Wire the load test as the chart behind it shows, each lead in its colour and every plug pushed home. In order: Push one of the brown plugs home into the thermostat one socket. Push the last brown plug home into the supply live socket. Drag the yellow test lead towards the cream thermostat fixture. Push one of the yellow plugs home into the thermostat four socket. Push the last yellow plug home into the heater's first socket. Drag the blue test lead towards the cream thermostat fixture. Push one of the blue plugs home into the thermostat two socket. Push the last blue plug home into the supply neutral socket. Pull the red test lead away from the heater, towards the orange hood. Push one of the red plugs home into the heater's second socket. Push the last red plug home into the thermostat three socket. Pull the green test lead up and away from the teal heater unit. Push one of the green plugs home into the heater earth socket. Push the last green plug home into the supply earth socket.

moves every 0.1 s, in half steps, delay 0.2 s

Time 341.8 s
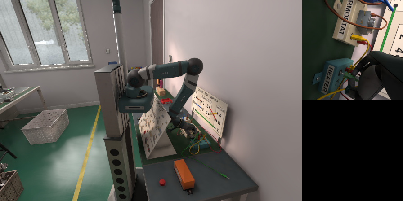C523 R570656441552557436573509568000t517536606i519557607m506546563e557538449

R498500500
R497500503
R495500505500498498500
R496500507t501509496i502491495
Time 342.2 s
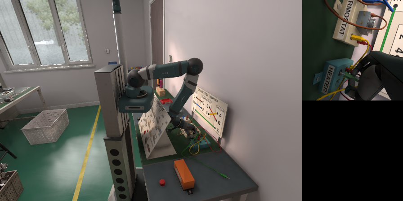C523 R570656441552557436573509568000t517536606i519557607m506546563e557538449

R495502505t501510495i502490495
R495502505502500501500
R497502503511506510500t502510495i502490494
R500500500520514516500t503511494i502490494
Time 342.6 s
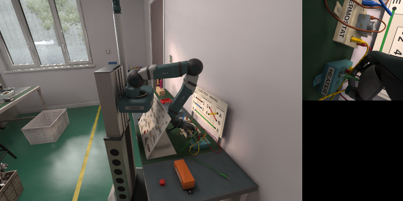C523 R569656442554556437572508569000t516536606i519557607m506546563e558539450

R499500496530522514500
R495500495535528508500
R493502496528524498500
R493504496518516488500
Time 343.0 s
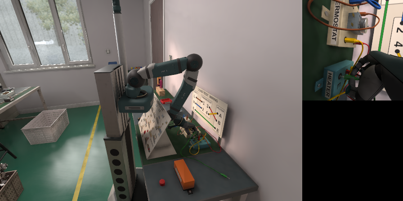C523 R569656442541570442579504561000t516536606i520557608m506546563e556533450

R495506497511510487500
R497508497506508490500
R497508497503504495500
R498508499
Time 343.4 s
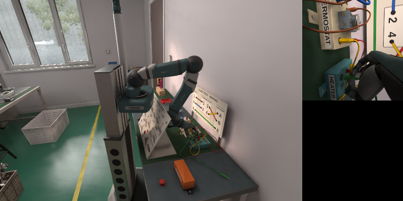C523 R568657442540575447585491552000t516536607i520557608m506546563e556535448

R500506500
hold
hold
hold
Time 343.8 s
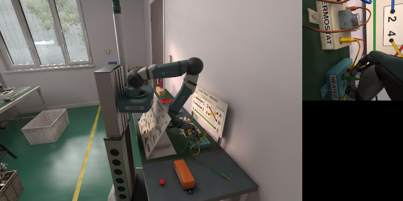C523 R567658442540575447586490551000t516536606i520557608m506546563e557537447

hold
R500508500t503515492i502486492
R500512500t503516491i502485491
R498514499
R499514496500502500500
R501514494
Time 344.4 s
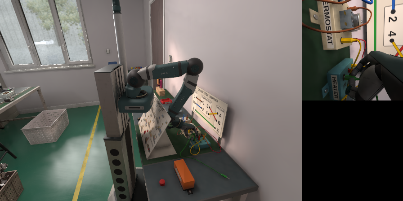C523 R567658442540574447586490551000t516536606i518557608m506546563e557538447

R501516494
R503518495
R505518497
hold
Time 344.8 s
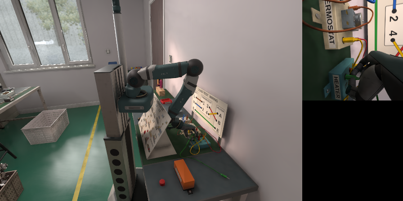C523 R567659442540574447586489550000t516537605i518558608m506546563e557539447

R504516499
hold
R502516500
R501514498
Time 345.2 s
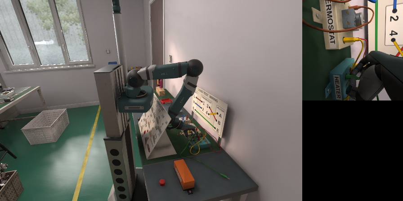C523 R567660442541574447586489550000t515537605i518558607m506546563e557540447

hold
hold
R503506497
R504498499
R504496501500498500500
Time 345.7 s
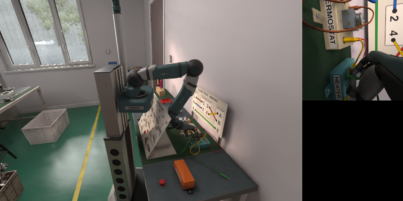C523 R567660442540574447586489550000t515537605i518558607m506546563e557540447

hold
R502500500
hold
R502500500500500500500
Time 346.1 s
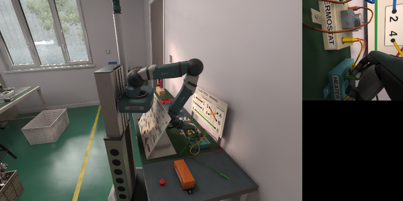C523 R567659442540575447586490551000t516536606i519557608m506546563e557539447

hold
Rt503510494i502490494m500499502
Rt502500498i500501498m500498507
Rt501493500i499508499m500500508
Rt501491501i499510500m500498509
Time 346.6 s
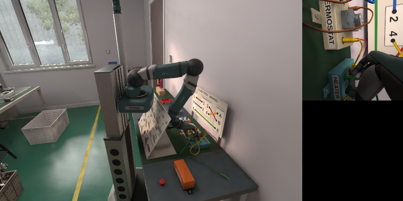C523 R567659442541574447586490551000t517536606i519557608m507545564e557539447

Rt500490502i498510501
Rt500496501i499504501m499500507
hold
Rt500501499i500499500m499502505
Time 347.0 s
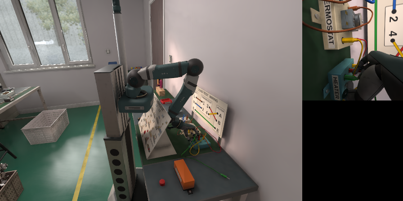C523 R567659442541574447586490551012t517527607i517567607m507542572e557539447

Rm500502504
Ri500499500
Rm500502503
Rm500502503
hold
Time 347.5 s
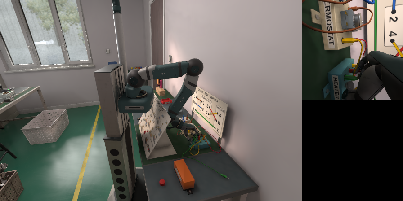C523 R567659442541574447586489551012t517528606i517567608m506543575e557539447

R504494499498498509500
R506484499494494518500m500502502
R511470502492488527500
R512454506491486533500
R512440507494486534500
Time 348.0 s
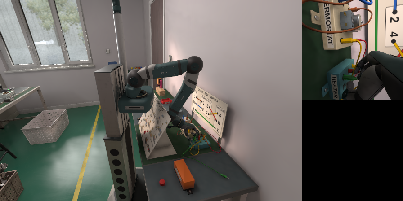C523 R567657442537576446585495553012t517528606i517566608m506544576e556534448

R512434507499492531500m500500499
R519436492511512520500m500499498
R524444470522536507500
R526456453530552497500
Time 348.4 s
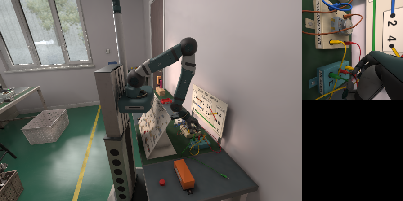C523 R569646443524580446578517560013t517528606i517566608m506545577e546509451

R524468443533558490500m500499499
R521482440534560486500
R515496439533562482500
R510506436532560478500
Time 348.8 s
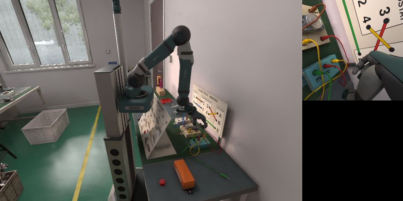C523 R573637437510589456592509538012t517528606i517566608m506544575e536498446

R506512437532560478500
R504516437533558476500
R503518436533558474500
R505520435532556472500
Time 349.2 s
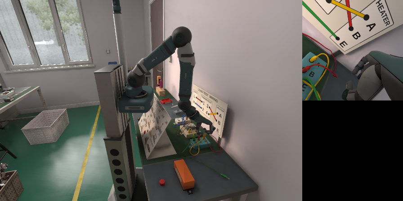C523 R576637423508597479599490488012t517528606i517566608m506543574e536500436

R505526435532556472500
R505530433534554470500
R503534434534554468500
R503540434535552465500
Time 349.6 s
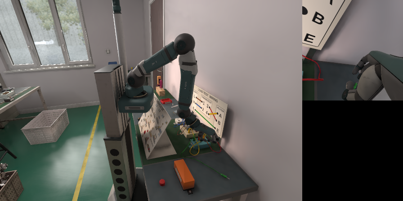C523 R578642411523597498581480445012t517528606i517566608m506543574e538509426

R505546433535552463500
R505550433535550463500
R503552434535546463500
R502548440531542464500
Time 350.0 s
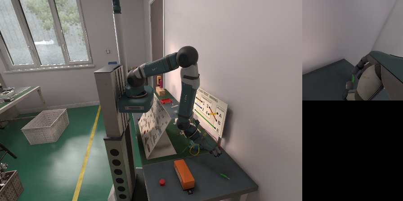C523 R580650397548587508548482414012t517528606i517566608m506543574e540523415

R502538448526534469500
R502528463517524477500
R500518475511516485500
R499508488
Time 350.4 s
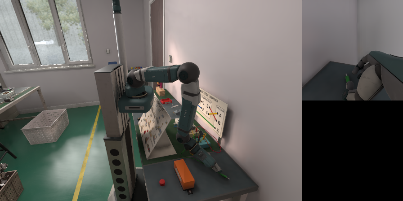C523 R583659385571570508516496401012t517528606i517566608m506543574e540538407

R499502494
R500500498500500500500
hold
Rt499495501i499505500
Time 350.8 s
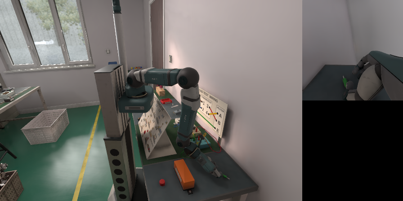C523 R583662382576564507509500400012t517528606i517566608m506543574e539542405

R508506500500498500500
R519514502t499495500
R525518502500496500500
R523520503500496500500
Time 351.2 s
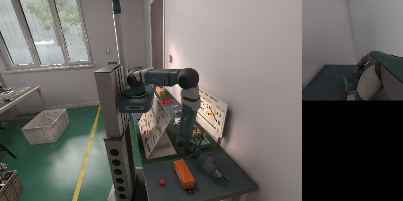C523 R584662382576564507509500400018t517524607i517570608m506543574e539543406

R517522502
R512524499500498500500
R508524500
R507520503500498500500
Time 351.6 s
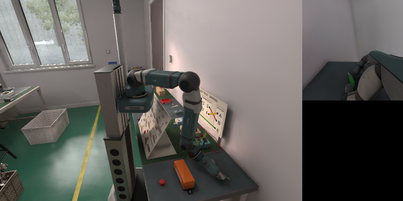C523 R589667382576564509511500401020t516522606i517571608m506543574e541547407

R509512510500496500500
R514504515500496500500
R515502519500494500500
R515500521500494500500
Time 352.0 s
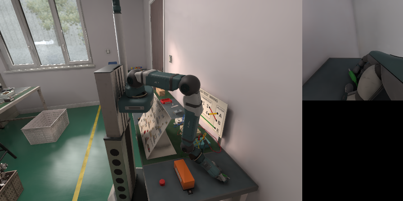C523 R591671383576564510513500401020t516522606i517571608m506543574e542551408

R513500522500494500500
R514500524500494500500
R511500522
R508500519500496500500
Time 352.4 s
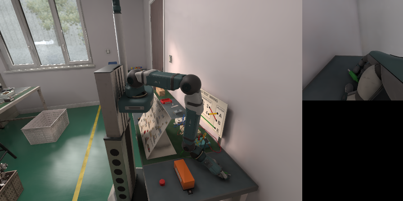C523 R594671388575564513517500401020t516522606i517571608m506543574e544551410

R507500513
hold
hold
Rm499501500
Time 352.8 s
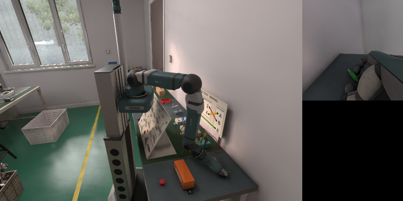C523 R595671391575564515520500402020t516522606i517571608m506543574e545551412

Rt501505500i501495500
R497504503m500501500
R495506503i501495500m501500500
Ri500495500
Rt500502500i500495500
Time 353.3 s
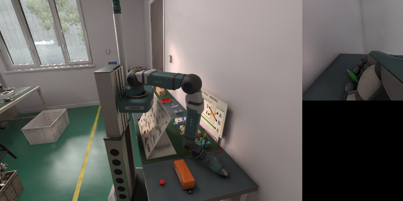C523 R595671391575564515520500402016t517525606i517568608m506544574e545551413

Rt500502500i500495500
Rt500503500i501495500
Rt500503500i501495500
Rt500504500i501495500
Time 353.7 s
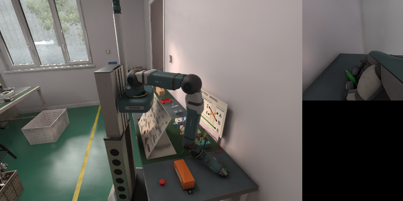C523 R595671391575564515520499402011t517528607i518563608m506544574e545552412

Ri500494500
Rt500504500i500494500
Rt500504500i501494500
Rt500500499i500498498
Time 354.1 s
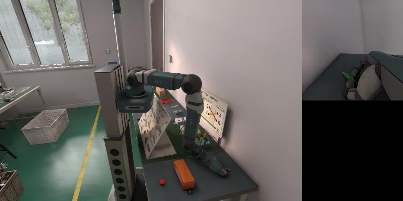C523 R595671391575564515520499402004t518532607i519557608m506544574e545552412

Rt500502498i501497497m500500497
Rt500504497i501496496
Rm500500497
Rt501505498i501494497m500500497
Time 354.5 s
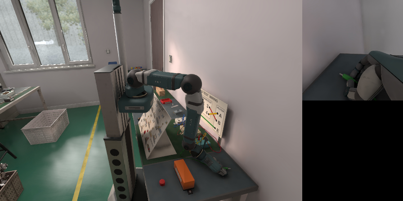C523 R595671391575564515520499402002t518532607i519555608m506544574e545552412

Rm500500497
Rm500500497
Rm500500497
hold
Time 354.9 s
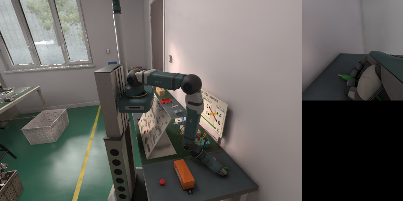C523 R595671391575564515520499402001t518534606i519555608m506545571e545552412

Rm500500497
hold
hold
Rm500500497
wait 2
Rt500503499i501495498
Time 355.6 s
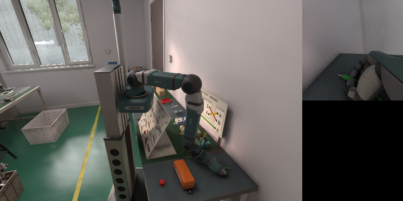C523 R595671391575564515520499402001t518534606i519555608m506546567e545552412

Rt500501499i500498499m500500501
Rt500499500i500501500
R500502502t500496500i500503500
Rt500495500i500505500
hold
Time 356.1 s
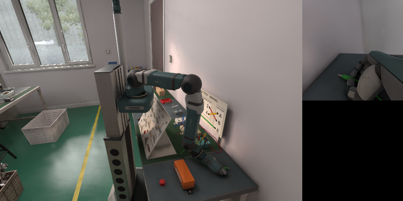C523 R595671391575564515520500402001t518534606i519556609m506546565e545552412

Rt500501500
Rt500502500
hold
Ri499500500
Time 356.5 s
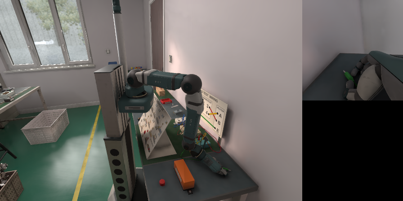C523 R595671391575564515520500402008t518530606i519560608m506546566e545552412

R500500500
R502500501501498504500
R506500501500496508500i500501500
R509500502498494511500
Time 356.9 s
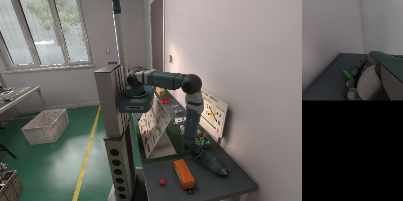C523 R595671391575564515520500402006t518532606i518560608m506546566e545552412

R509500502496494511500
R506500501497496507500
hold
hold
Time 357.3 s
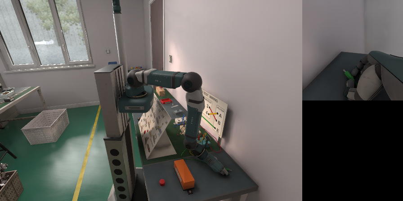C523 R596671392570570517523500403006t518532606i518561608m506546566e546549413

R500502500t499505500i500495500m500498508
R500504500
R500506500
R500506502500500502500t500499500i501494499m500500503
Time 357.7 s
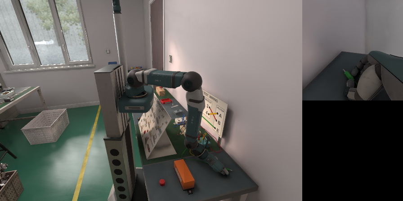C523 R596671391569570517524500403003t518533606i518560608m506544570e546549413

Rt500499499i500498498m500500501
Rt501501499i501496498m500500498
Rt501504498m500500497
Rm500500497
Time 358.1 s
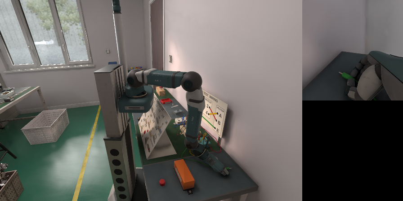C523 R596671391569571517524500403001t518534606i519557608m506543574e546549413

Rt500504499i500495499m500500497
Ri500495498m500500497
Rm500500497
Rt500505498i501495498m500500497
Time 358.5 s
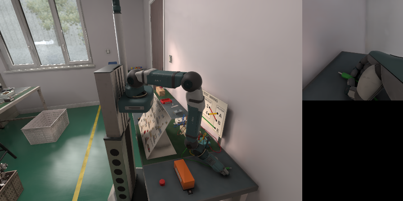C523 R596671391569571517524500403000t518535605i519557608m506543571e546549413

Rt500503499i500496499
R499504502t500501500i500499500m500500501
Rt500499500i500501500
Rt500496500i500503500
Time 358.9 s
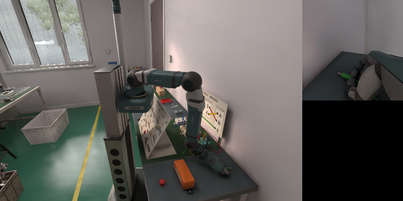C523 R596671391569571517524500403000t518535606i518556608m506544567e546549413

Rt500494500i499506500
R500502500t499489501i498513500m500500502
Rt499488502i498515500m500499503
Rt499489502i498513500m500499503
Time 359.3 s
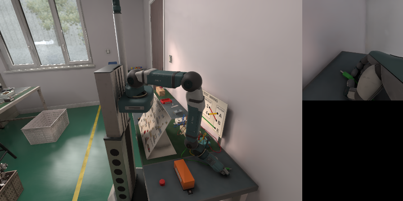C523 R596671392569571517524500403005t518531605i519559607m506543569e546549413

Rt499492500i499509500m500500504
Rt499497500
Rt499503499i500498500m500501501
Rt499507499i500494500m500500498
